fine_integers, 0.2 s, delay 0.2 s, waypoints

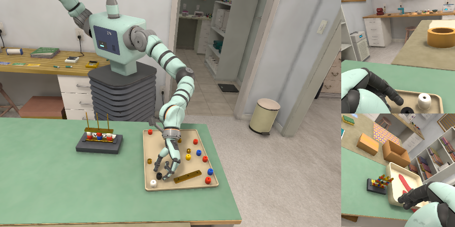R 406 4 474, 0 0 -100, 100 0 0, 81, tips 13 -10 103, 18 89 104, 3 90 105. L 504 693 25, 62 -15 -77, -24 -97 0, 18, tips 13 -18 104, 13 -61 105, 6 -36 63. Base. Camera 882 935 536, -73 -44 -53, -56 82 9
40624,415,47362,22215,22210,25,8060,1259,-1033,10330,1784,8897,10428,338,8962,10529,50381,69325,2465,28566,-3449,10331,1830,1260,-1771,10450,1305,-6073,10527,552,-3649,6276,0,0,0

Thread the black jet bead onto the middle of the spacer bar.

40544,420,47387,22215,22230,-23,8060,1258,-1031,10331,1785,8896,10429,337,8961,10529,50602,69268,1889,28567,-3507,10390,763,1268,-2546,10452,1310,-5313,10532,550,-3637,6187,-5,-4,2
